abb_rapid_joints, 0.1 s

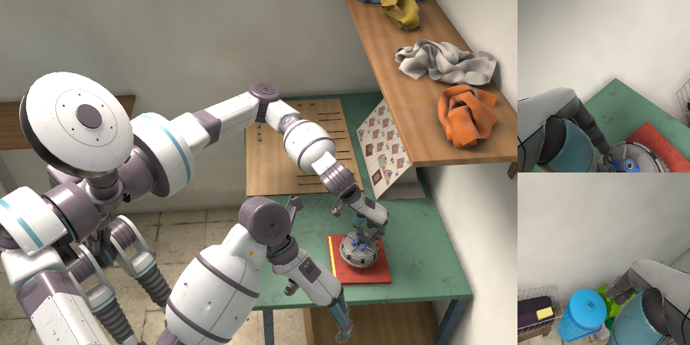R joints 108 14 -58 105 52 -114 70, 687 100 458, 0 1 -100, 100 0 0, 119, tips 21 -14 152, 30 130 154, 6 130 155. L joints -9 75 25 120 43 -69 62, 559 582 130, 0 -1 -100, -84 -54 0, 5, tips 21 -40 153, 25 -75 155, 9 -55 84. Torso joints 474. Base. Camera 959 -336 1351, -50 52 -69, 75 66 -4
T_ROB_R: MoveAbsJ [108.3,14.4,-58.2,104.8,51.7,-113.6,70.2], vmax, fine, tool0;
T_ROB_R: g_MoveTo 119.0;
T_ROB_R: Set_thumb [21.3,-13.6,151.9];
T_ROB_R: Set_index [29.9,129.6,153.6];
T_ROB_R: Set_middle [5.8,130.3,154.5];
T_ROB_L: MoveAbsJ [-9.4,74.8,25.5,120.1,43.0,-69.0,61.8], vmax, fine, tool0;
T_ROB_L: g_MoveTo 5.0;
T_ROB_L: Set_thumb [20.8,-39.8,153.1];
T_ROB_L: Set_index [24.6,-75.0,155.1];
T_ROB_L: Set_middle [8.8,-55.4,84.4];
Set_torso [473.6];
Set_base [0.0,0.0,0.0];

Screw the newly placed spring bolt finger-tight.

T_ROB_R: Set_thumb [21.2,-13.5,151.9];
T_ROB_L: g_MoveTo 0.9;
T_ROB_L: Set_thumb [22.0,-43.9,152.0];
T_ROB_L: Set_index [24.4,-71.1,154.1];
T_ROB_L: Set_middle [8.8,-55.4,86.8];
Set_base [0.1,0.0,0.0];
